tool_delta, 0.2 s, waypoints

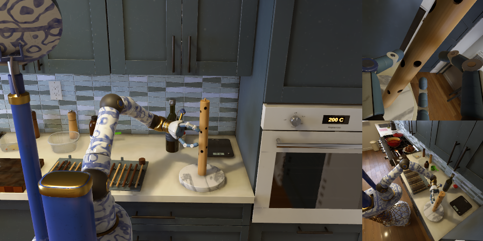R 88 668 1428, 86 6 -50, -50 -4 -87, 68, tips 0 -46 146, 35 21 147, -34 21 147. Base. Camera 906, 1 38 92, 100 -1 0

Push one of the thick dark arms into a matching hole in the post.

R503501466500500500498t500505500i501500500m499500500 B500501500
